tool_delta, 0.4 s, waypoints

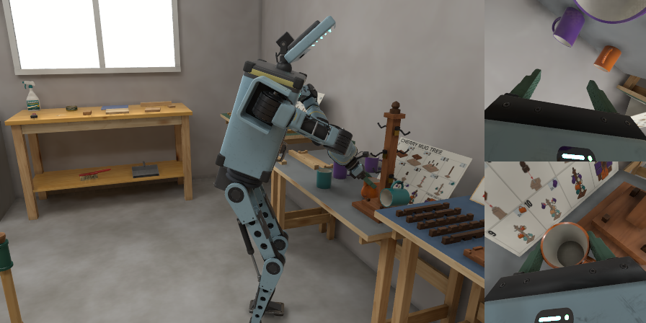R 637 627 1676, 74 65 -19, -25 0 -97, 78. L 595 519 2030, 84 28 46, -53 29 79, 89. Base. Camera 706, 0 29 96, 100 0 0

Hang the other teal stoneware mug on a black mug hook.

R508502489500500500490 L506497496497508503514 B500500500
